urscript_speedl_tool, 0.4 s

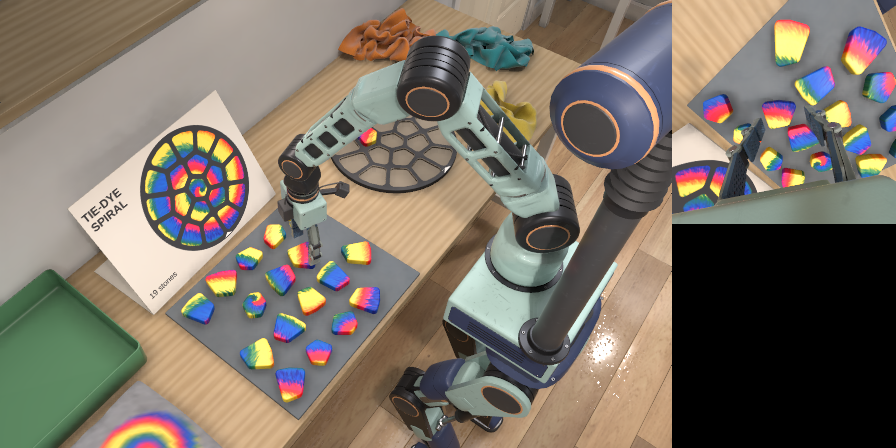R -64 1144 801, -1 100 1, 47 1 -88, 72. Base. Camera 1224, 0 80 60, 100 0 0

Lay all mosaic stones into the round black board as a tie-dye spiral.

speedl(in_tool([-0.150, 0.175, 0.000, 0.00, 0.01, -0.23]), a=5)
rq_move(123)
set_base([0.000, 0.000, 0.000])
